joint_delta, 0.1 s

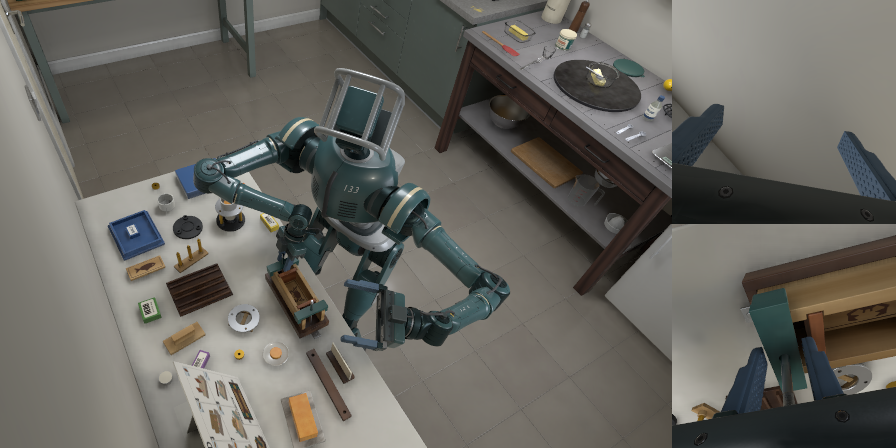R joints 92 17 -106 134 -109 89 139, 284 -50 99, 25 -9 -97, 33 94 0, 35. L joints 67 82 -42 95 -5 36 -60, 507 351 541, 62 -72 30, 78 60 -19, 110. Torso joints 406. Base. Camera 981 613 1449, -53 -37 -76, -64 76 9

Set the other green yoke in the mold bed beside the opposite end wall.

R500500500500501500500500 L536425452476309622483500 B500500500
